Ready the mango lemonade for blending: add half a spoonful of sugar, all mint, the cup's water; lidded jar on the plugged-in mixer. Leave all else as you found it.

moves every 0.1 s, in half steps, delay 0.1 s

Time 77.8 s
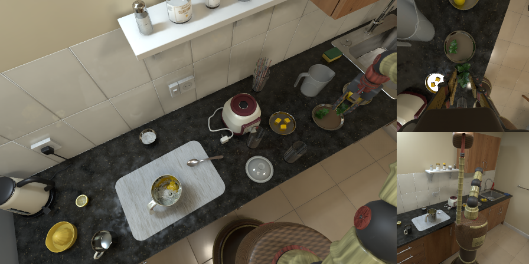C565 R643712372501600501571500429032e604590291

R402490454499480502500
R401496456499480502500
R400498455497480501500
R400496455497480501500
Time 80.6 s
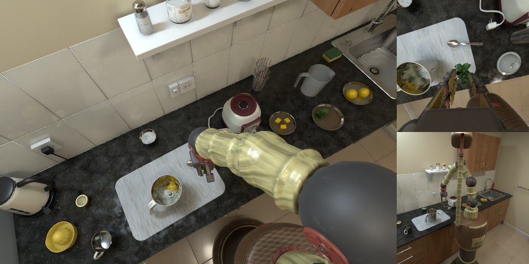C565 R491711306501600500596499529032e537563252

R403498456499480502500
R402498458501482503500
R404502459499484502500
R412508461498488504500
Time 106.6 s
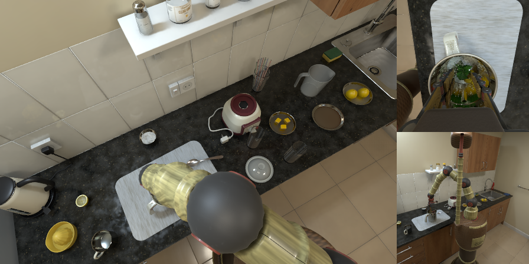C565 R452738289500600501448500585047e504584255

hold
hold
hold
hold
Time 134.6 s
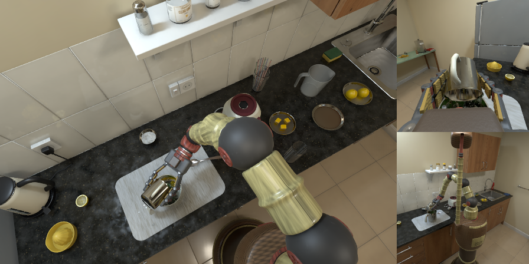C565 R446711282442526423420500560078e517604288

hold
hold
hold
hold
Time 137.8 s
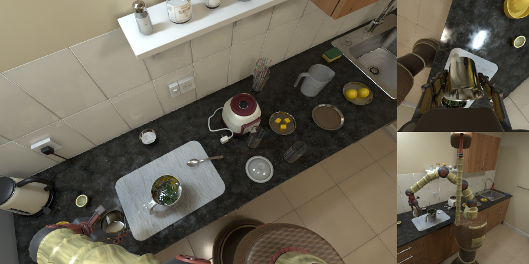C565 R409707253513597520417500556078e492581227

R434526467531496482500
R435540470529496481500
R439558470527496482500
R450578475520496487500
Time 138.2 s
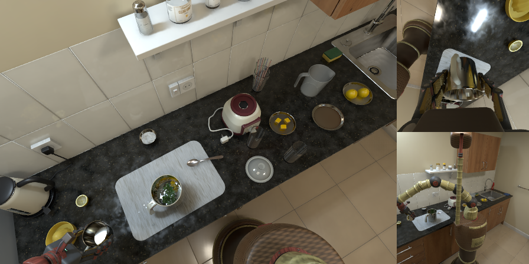C565 R394715246527587541416500554078e472602217

R465590480512496493500
R479596488505498498500
R488598492
R493590492499498502500
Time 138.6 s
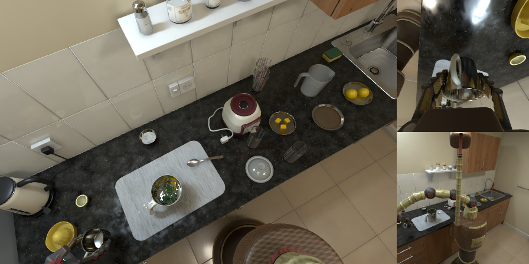C565 R385736242531581549415500553078e460627211

R495578493
R496556494
R502538496
R503524499
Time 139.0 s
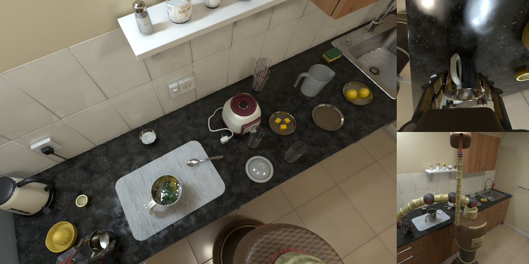C565 R384752241531582549415500552078e456643210

R504518500
R503508499
R504500497
hold
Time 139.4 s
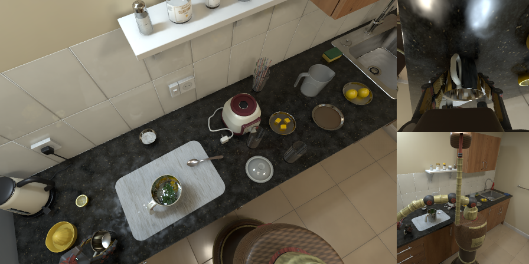C565 R384756241530582549415500552078e456646211

hold
hold
hold
R504494500
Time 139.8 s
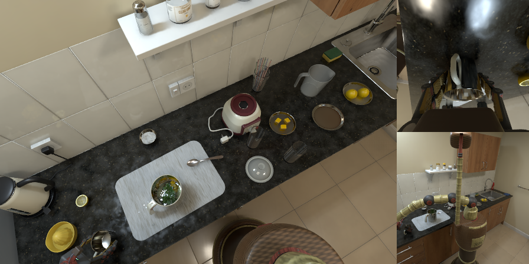C565 R384756241530582549415500552078e456646210

R506494501
hold
R504496500
hold
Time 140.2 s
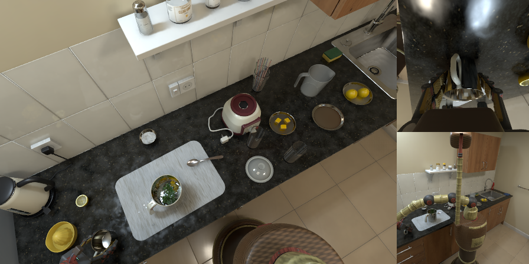C565 R384755241530582549415500552078e456646211

hold
hold
hold
hold
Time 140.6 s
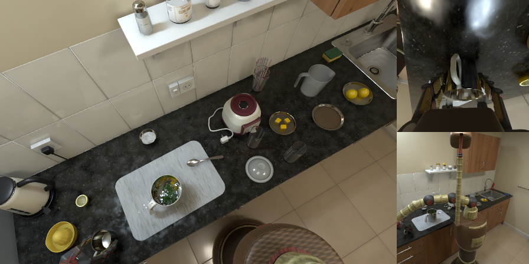C565 R384756241530582549415500552078e456646211

R505494498500500500527
hold
R503496499
R503496499
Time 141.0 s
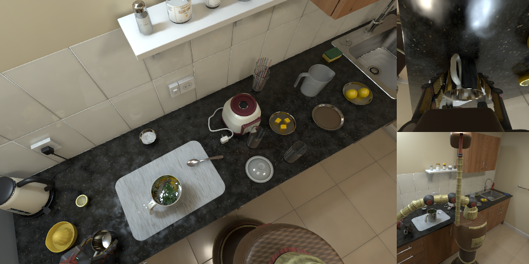C565 R384755241530582549415500552081e456646211

hold
hold
hold
hold
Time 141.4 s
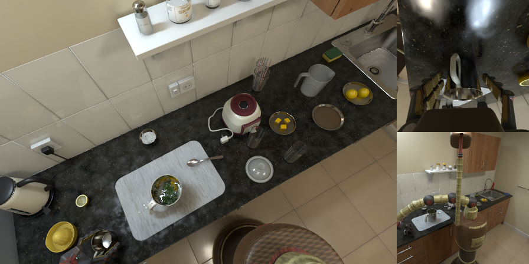C565 R384755241530582549415500552106e456646211

hold
R504486497
R503470495
R500444491
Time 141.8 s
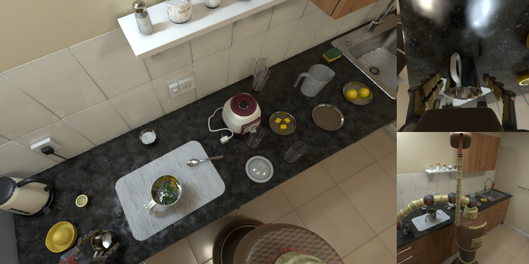C565 R384754241530582549415500552106e456646211

R497422487
R502404492499502502500
R510396498496502503500
R523396512494504504500
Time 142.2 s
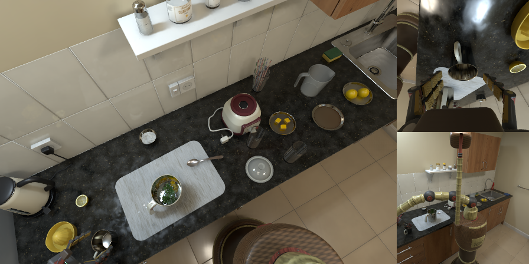C565 R383737239530583548415500553106e458635210

R539402526491504505500
R554412536490506506500
R561418539489508508460
R573434541489510508460
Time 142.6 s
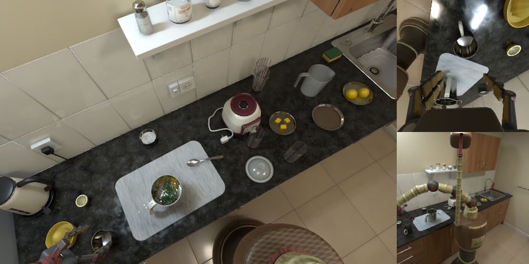C565 R392717245527587541417499555106e467611215

R584450542490512506460
R593468542493514505500
R596482541495514506500
R599492540495514506460
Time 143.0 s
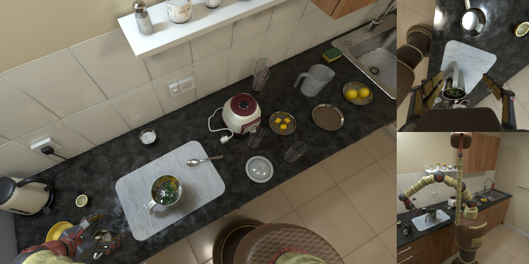C565 R410708255524591533422498562101e482591222

R600494541495514506460
R600494541495514506464
R600496541495514506500
R600496541495514506500
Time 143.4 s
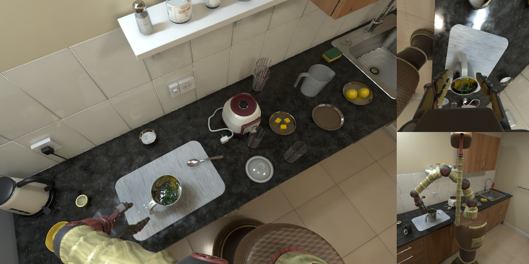C565 R431708265522594527429496570067e496578228

R599496540495514506500
R599496540495514506500
R599496540495514506500
R599496538495514506500
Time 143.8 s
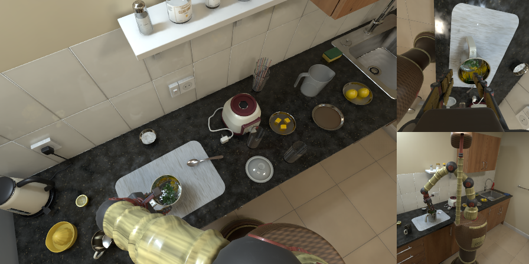C565 R455708275518596520438496578054e515568234

R599496538495512506500
R600494541495512506500
R600494541496514504500
R599496540497514505500
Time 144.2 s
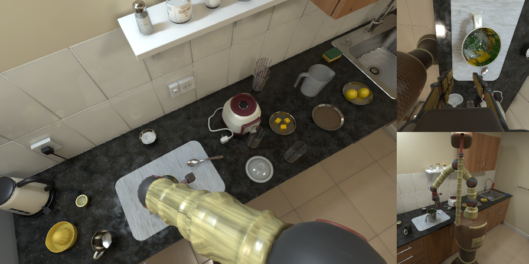C565 R477708285514598514446496584054e529563237

R597496539496514507500
R597496539495514506500
R599496540495514506500
R599496540496512504500
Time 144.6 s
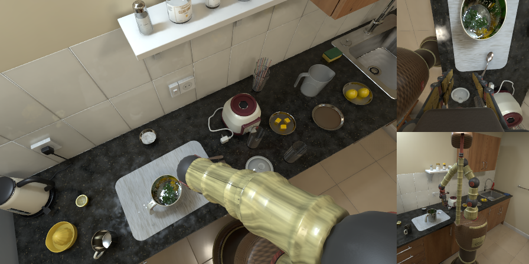C565 R498708294509599508456497590054e542560239

R599496540497512505500
R599498540497514505500
R598498542495514506500
R599506540496512504500
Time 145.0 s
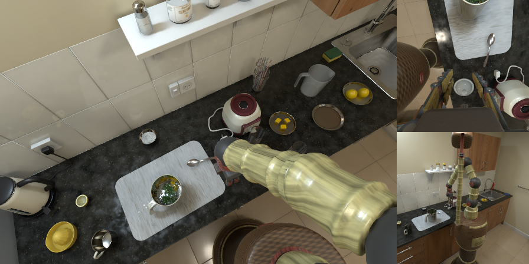C565 R517708302505600504464498593054e549559240

R596516541496510504500
R593528537498510504500
R589540537499508502500
R583554535500504500500
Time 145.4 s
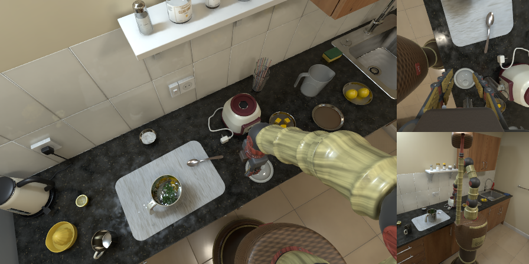C565 R540714312500600500472500596054e557561250

R576564531500504500500
R567568527
R556568523
R541554516
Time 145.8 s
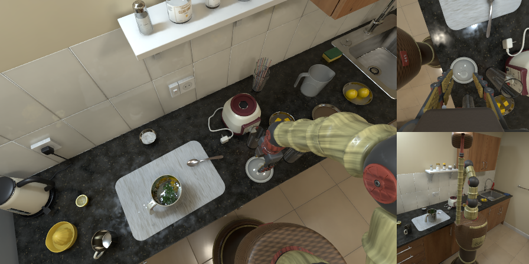C565 R553727318499600500474500597054e560567262

R529536510
R515518505
hold
hold
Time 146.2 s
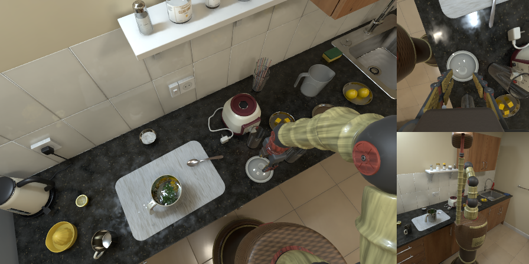C565 R559735320500600500474500597054e563573270

hold
R501498498
hold
R499500497
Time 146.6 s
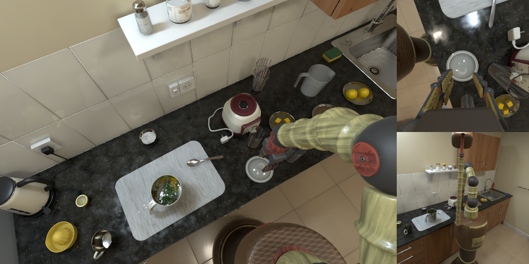C565 R559734320500600500474500596054e562573270

hold
hold
hold
hold
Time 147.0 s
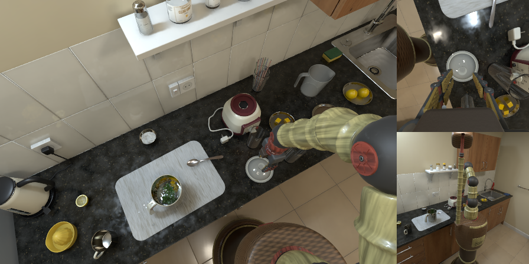C565 R558735320500600500474500596054e562573270

hold
hold
hold
hold
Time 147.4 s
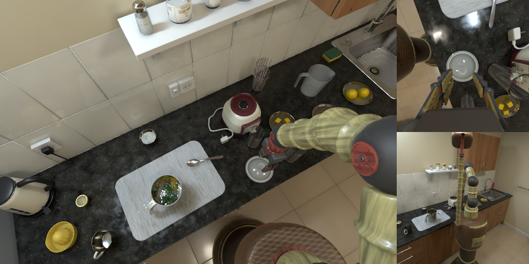C565 R558735320500600500474500596054e562573270

hold
hold
hold
hold
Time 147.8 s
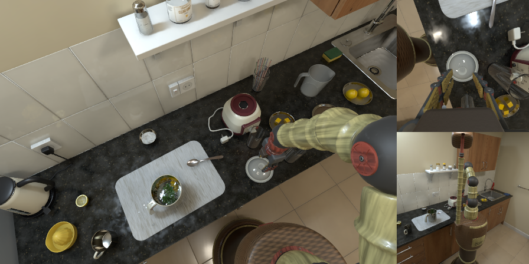C565 R558735320500600500474500596054e562573270

hold
hold
hold
hold
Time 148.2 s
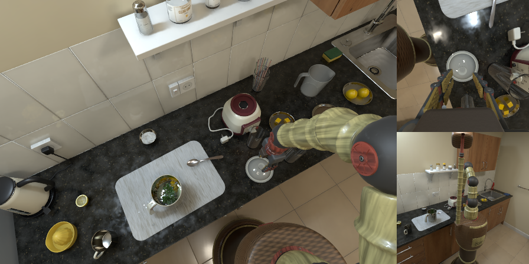C565 R558735320500600500474500596054e562573270

hold
hold
hold
hold
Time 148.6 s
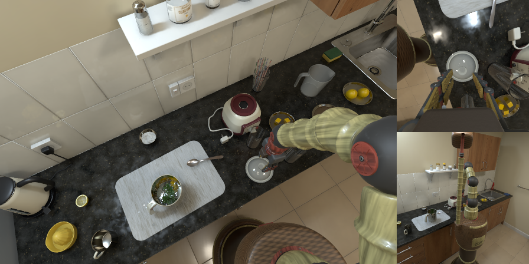C565 R558735320500600500474500596054e562573270

R501498498
R501508498
R501522498
R499536497
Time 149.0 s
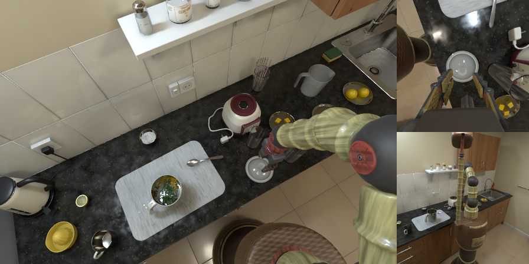C565 R558737320500600500474500596054e562575272

R499542497
R499538497
R501530498
R502524496
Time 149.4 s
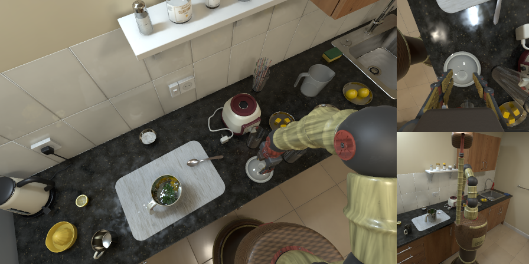C565 R558746320500600500474500596054e561580279

R502520496
R501510498
R501502498
hold
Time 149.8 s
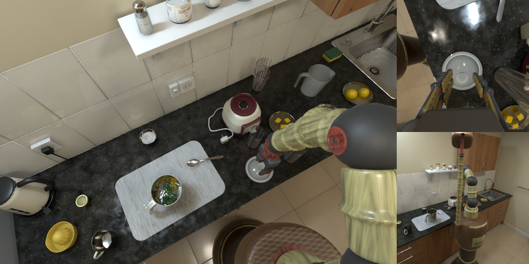C565 R558749320500600500474500596054e561583281

R501498498500500500460
R501496498500500500460
R501496498500500500460
hold
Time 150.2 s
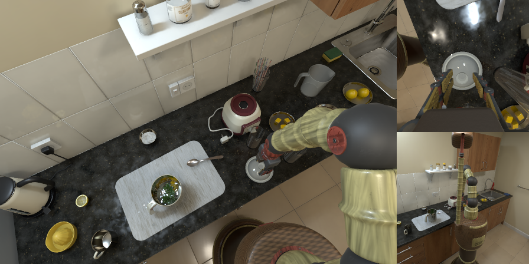C565 R558749320500600500474500596050e561583281

R501498498500500500460
R501498498500500500460
R501498498500500500464
hold
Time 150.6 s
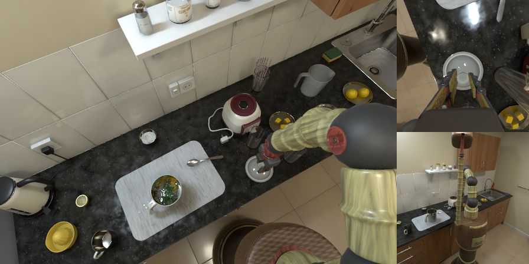C565 R558750320500600500474500596030e561583281

R501496498
hold
hold
hold
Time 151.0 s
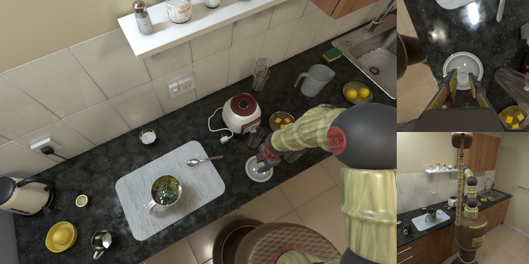C565 R558750320500600500474500596029e561583281

hold
hold
hold
hold
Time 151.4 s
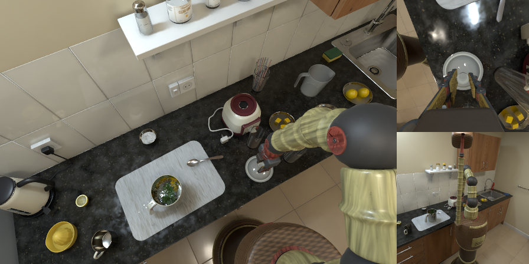C565 R558750320500600500474500596029e561583281

hold
hold
hold
R499484497
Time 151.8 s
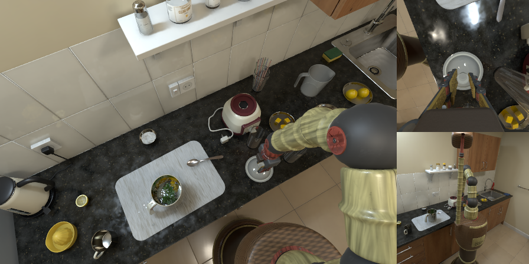C565 R558750320500600500474500596029e561583281

R497466496
R494442495
R490422493
R487408491
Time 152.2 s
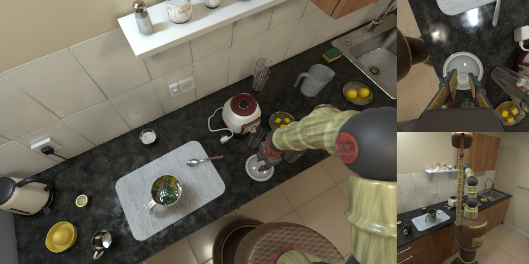C565 R556738320500600501474499596029e561575272

R485400490
R477400488
R466402488
R452410485
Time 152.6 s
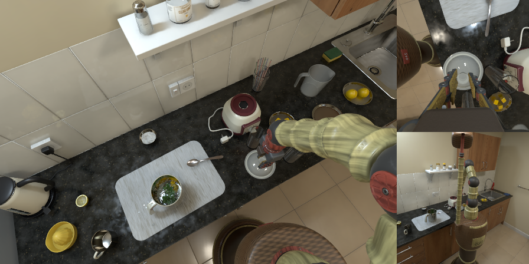C565 R551717317500600501474499597029e560563255

R439420483
R427434477
R418448473
R409466473
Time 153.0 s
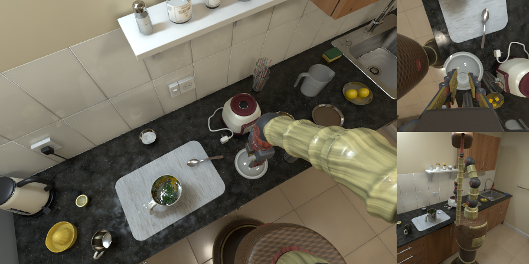C565 R537704313501600501474500597029e558559245

R405480471
R404490473
R402496472
R402498472
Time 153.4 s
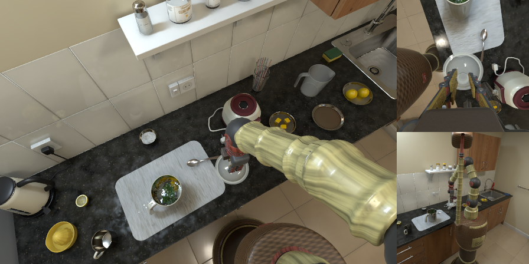C565 R516700307501600500474500597029e553558241

R403500470
R402500472
R402500472
R402500472
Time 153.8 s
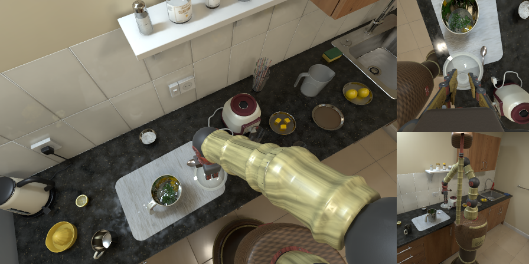C565 R492701301501600500474500597029e542560242

R403500470
R401500471
R401500471
R405500471
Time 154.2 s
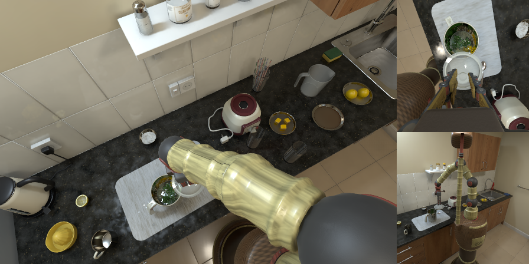C565 R472701295501600500474500597029e534562243

R410500473
R426506479
R444512483
R470520489
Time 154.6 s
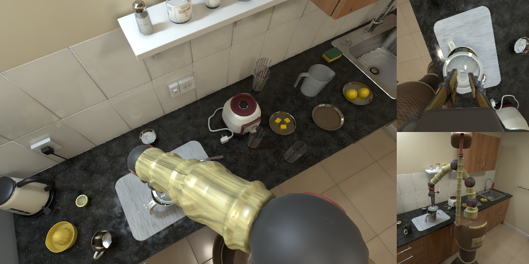C565 R453703290501600500474500597029e521567244

R489522495
R499514497
hold
hold
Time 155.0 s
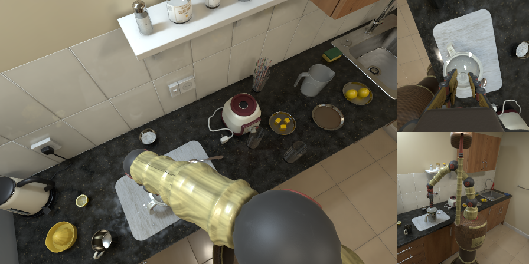C565 R451707289500600500474500597029e519569245

hold
hold
hold
R505496498
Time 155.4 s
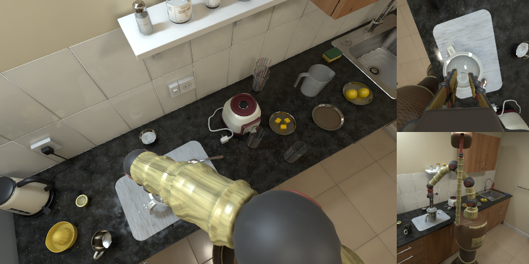C565 R451707289500600500474500597029e519569245

hold
hold
hold
hold
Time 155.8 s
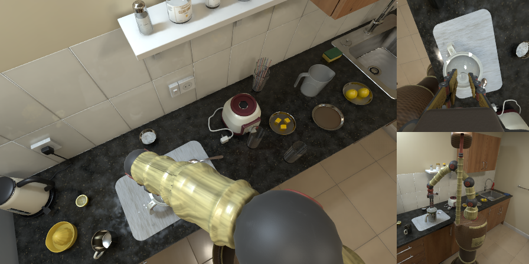C565 R451707289500600500474500597029e519569245

hold
hold
hold
hold
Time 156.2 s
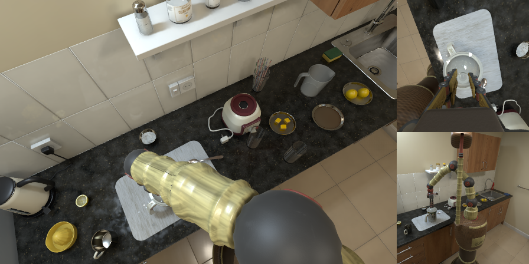C565 R451707289500600500474500597029e519569245

hold
hold
hold
hold
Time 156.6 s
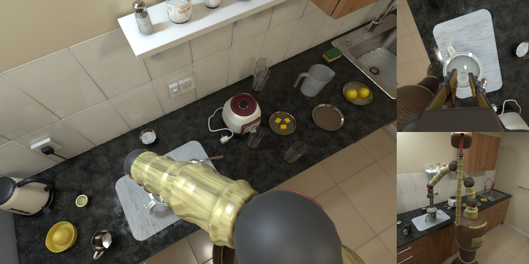C565 R451707289500600500474500597029e519569245

hold
hold
hold
R503500499
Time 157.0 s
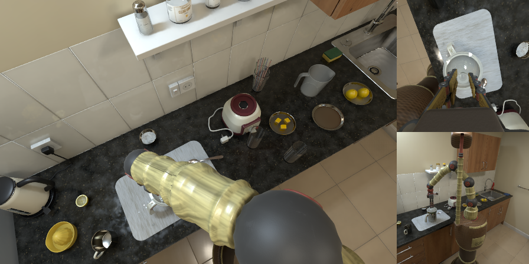C565 R451707289500600500474500597029e519569245

R503506499
R504508497
R504508497
R504506497
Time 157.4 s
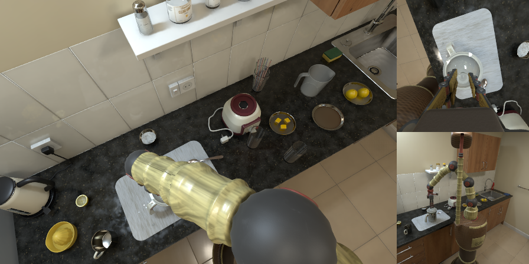C565 R451709289500600500474500597029e518570246

R504506497
R503506499
R503508499
R503508499
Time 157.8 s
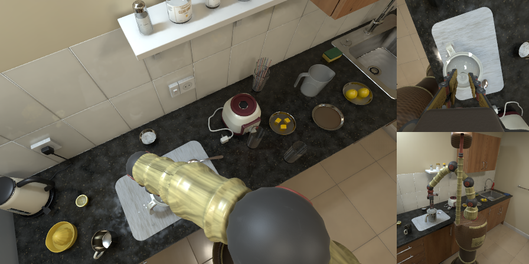C565 R451711289500600500474500597029e517570246

R503508499
R503508499
R503496499
hold
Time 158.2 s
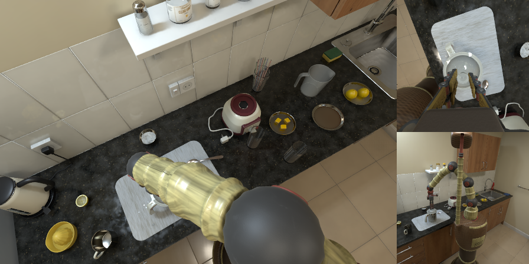C565 R451712289500600500474500597029e516571247

hold
hold
hold
hold
